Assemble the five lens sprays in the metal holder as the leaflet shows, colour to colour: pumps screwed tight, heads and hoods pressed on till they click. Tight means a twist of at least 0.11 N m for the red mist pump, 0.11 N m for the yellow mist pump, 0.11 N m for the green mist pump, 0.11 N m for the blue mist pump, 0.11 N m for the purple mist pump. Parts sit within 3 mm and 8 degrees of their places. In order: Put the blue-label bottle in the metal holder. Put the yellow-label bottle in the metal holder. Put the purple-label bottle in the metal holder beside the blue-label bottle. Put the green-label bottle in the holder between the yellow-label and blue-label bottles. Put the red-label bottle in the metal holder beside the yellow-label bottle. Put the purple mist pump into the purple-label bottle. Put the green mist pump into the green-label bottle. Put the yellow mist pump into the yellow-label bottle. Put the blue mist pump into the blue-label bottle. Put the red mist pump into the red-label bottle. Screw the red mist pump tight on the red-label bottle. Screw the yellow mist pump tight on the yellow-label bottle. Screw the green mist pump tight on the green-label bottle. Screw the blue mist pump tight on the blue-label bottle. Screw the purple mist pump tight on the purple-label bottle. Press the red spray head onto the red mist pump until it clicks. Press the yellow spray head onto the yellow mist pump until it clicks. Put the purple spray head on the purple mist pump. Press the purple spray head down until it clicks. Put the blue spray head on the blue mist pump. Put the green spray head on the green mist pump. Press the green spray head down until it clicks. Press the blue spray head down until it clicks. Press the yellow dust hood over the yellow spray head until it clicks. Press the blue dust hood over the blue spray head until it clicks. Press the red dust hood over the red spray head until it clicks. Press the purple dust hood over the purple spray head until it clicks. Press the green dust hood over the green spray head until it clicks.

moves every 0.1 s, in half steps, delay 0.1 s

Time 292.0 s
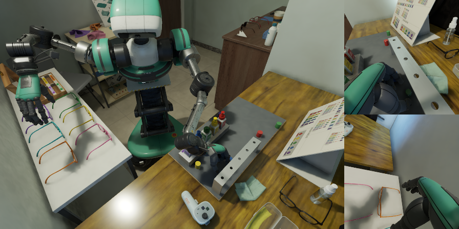C544 R378606371500600499522499402096t515488623i521606624m504606625r487607622l472604602e335575469 L544664338531586461424498435021t515478625i515427625m506457574r490460566l479461560e529622422

L508518493t500496500i500504500
L505510496t500496500i500504500
L501504498t500495500i500505500
Lt500495500
L500500500t500496500i500505500
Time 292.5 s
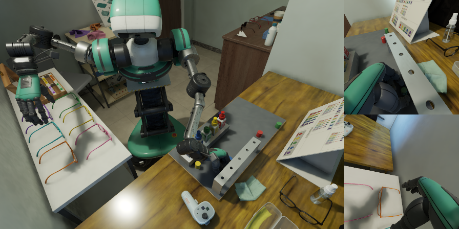C544 R378606371500600499522499402096t515488623i521606624m504606625r487607622l472604602e335575469 L545668336532586461424498435012t515471625i515432625m506457574r490460566l479461560e525622421

Lt500495500i500505500
Lt500495500i500505500
Lt499495500i500505500
Lt500499499i500502499
L499496502t500495498i501506498m500500499r500499499l500500499
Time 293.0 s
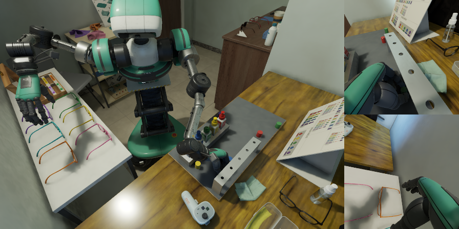C544 R378606371500600499522499402096t515488623i521606624m504606625r487607622l472604602e335575469 L545669336532586461424498435003t515466625i515438626m506457574r490460566l479461560e525622421

L493476510t501491497i502509497m500500497r500500497l501500497
L486452519500504500500i501508498
L486438525499520502500m500500497r500500497l501500497
L491434526500538500500m500500497r500500497e594492535
L494434528502548501500m500500497r500500497l500500498
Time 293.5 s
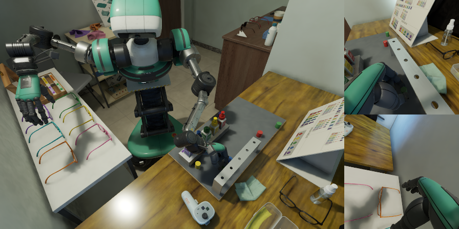C544 R378606371500600499522499402096t515488623i521606624m504606625r487607622l472604602e335575469 L542660339529586458420498440002t515465624i516439625m506457571r490460563l479461556e534622424

L495432534502564501500m500500497r500500497l500500498
L496432539502580501500
L495438544501590498500m500500497r500499497l500499498e613480592
L493448550501592498500e602476604
L491460556500594500500m500500497l500499498e589478611
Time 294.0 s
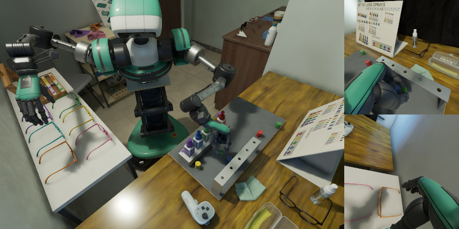C544 R378606371500600499522499402096t515488623i521606624m504606625r487607622l472604602e335575469 L540643347501586449400499497002t515465624i515439625m506456567r491460559l479460553e561619440

L489464559500594500500r499499499e577480620
L485474566500592500500e562480621
L483474570500590500500m500499499r500498499l500499499e547474617
L481480573500582500500
L480484570499570502500
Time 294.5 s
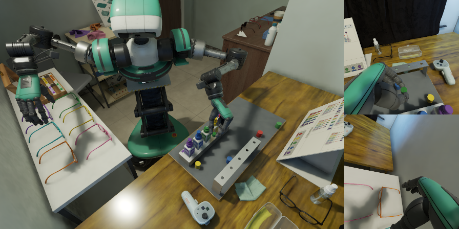C544 R378606371500600499522499402096t515488623i521606624m504606625r487607622l472604602e335574469 L535635364465587465429500571003t515465624i515439625m506456564r490458556l478459551e580613470

L485500551500548503500
L491514528500528503500
L496516512
L499508504500504500500
L502500501500502500500
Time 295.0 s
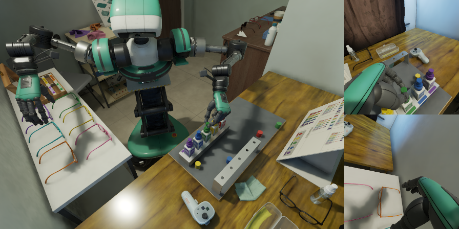C544 R378606371500600499522499402096t515488623i521606624m504606625r487607622l472604602e335574469 L531636376454586480460500592003t515465624i515439625m506455563r490457556l478458551e582610484

hold
hold
L499504502498500499500
L498506503496500499500
L500508503
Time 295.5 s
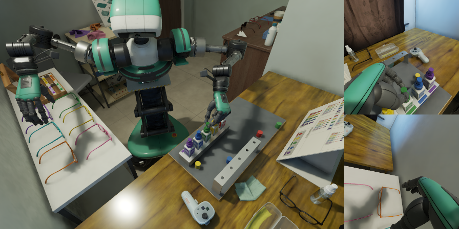C544 R378606371500600499522499402096t515488623i521606624m504606625r487607622l472604602e335574469 L531636376454586480461501592003t515465624i515439625m506455563r490457556l478458551e583610484

L500506503
L500506500
L500506500
L500504500
hold
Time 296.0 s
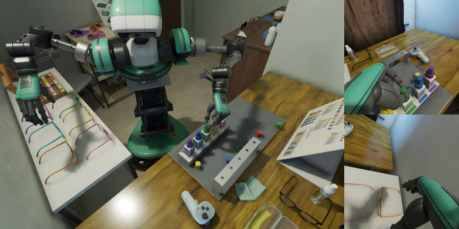C544 R378606371500600499522499402096t515488623i521606624m504606625r487607622l472604602e335574469 L531638376454586479461502592003t515465624i515439625m506455563r490457556l478458551e583610485

hold
Lt501496499i501504499
Lt500501500i500501500
Li500499500
Lt500501500i500498500
Lt500502500i500498500
Lt500503500i500497500
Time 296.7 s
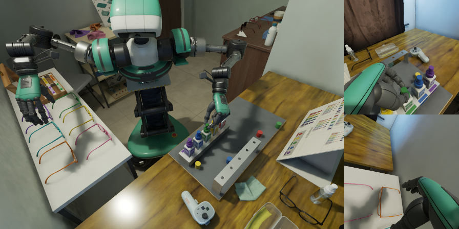C544 R378606371500600499522499402096t515488623i521606624m504606625r487607622l472604602e335574469 L531638376454586479461502592006t515467625i516437626m506455563r490457556l478458551e583610485

Lt500508500i499494500m500500502r500500503l500501503
Lm500501507r500501504
Lm500500505r500503504l501502506
Lm500500503r500502505
Lm500500502r500501505l500500503
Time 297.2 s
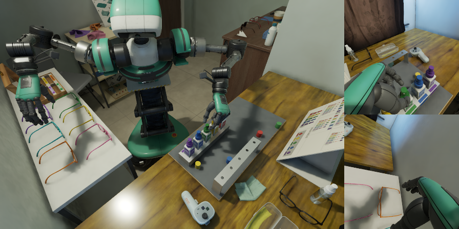C544 R378606371500600499522499402096t515488623i521606624m504606625r487607622l472604602e335574469 L531638376454586479461502592017t515475625i515431626m506456569r491460561l479460556e583610485

Lm500500502l500500502
Lm500500502l500500502
Lm500500502r500500502
Lm500500502
Lm500500502
L500488500m500500502
L500470500m500500502
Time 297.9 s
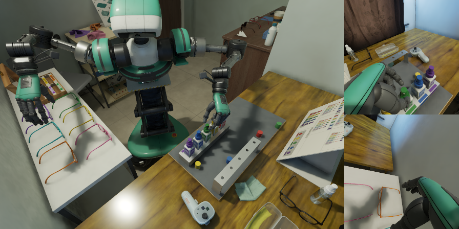C544 R378606371500600499522499402096t515488623i521606624m504606625r487607622l472604602e335574469 L531638376454586479461502592017t515475625i515431626m506457572r491460566l479460559e583610485

L498466499
hold
L500496500
hold
hold
Lt500501500i500499500m500500501
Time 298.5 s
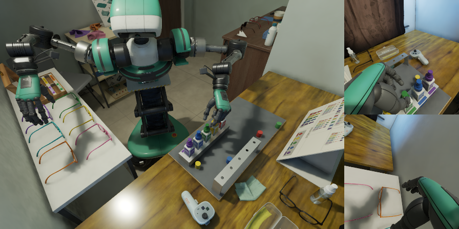C544 R378606371500600499522499402096t515488623i521606624m504606625r487607622l472604602e335574469 L531633376454586479461502592017t515475625i515431626m507457574r491460566l479460559e583609484

Lt500509501i501490501m499499510
Lt500522502i504476502m498486535
Lt500530499i504473500m497457547
Lt500527497i505478497m499443537
Li506487497m502458515
Lm503476501
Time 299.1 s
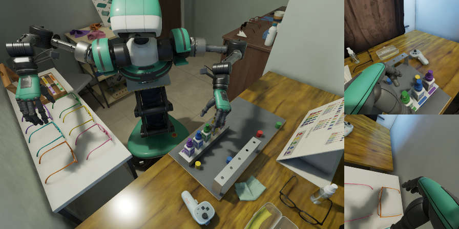C544 R378606371500600499522499402096t515488623i521606624m504606625r487607622l472604602e335574469 L531634376454586479461502592080t515505625i519402626m504418624r491460566l479460559e583609484

hold
hold
L497494500506504489500t500495501i500506501m500507500
L496488499511508476500t500490501i500511500m500512500
L494484495516512462500t500486501i500510500m500512500
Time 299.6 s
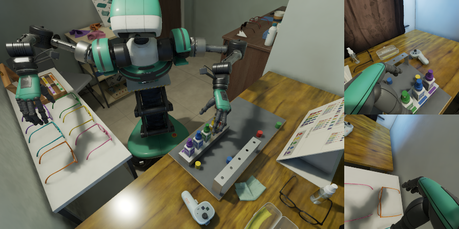C544 R378606371500600499522499402096t515488623i521606624m504606625r487607622l472604602e335574469 L531633376456588480462502593096t515511623i524398625m507396625r491460566l479460559e582610483

L492484494519514454500t500487500i500506498m500512500
L491484496517516453500t500488500i500507499m500512500e484490431
L493488500514514458500t500488500i500512500m500512500
L494492501508510469500t500488500i500513500m500512500
L496498499506506479500t500489500i500513500m500512500
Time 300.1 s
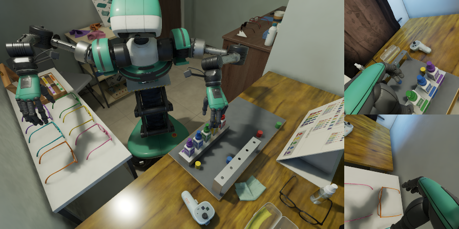C544 R378606371500600499522499402096t515488623i521606624m504606625r487607622l472604602e335574469 L531630376490599497474500597060t515490624i524414625m506417625r491460566l479460559e579608467

L498500499504504488500t500491500i500512500m500512500
Lt500491500i500511500m500505500
L500498500500500500500t500492500i500505500m500505500
Lt500497500i500504500
Li500501500m500501500
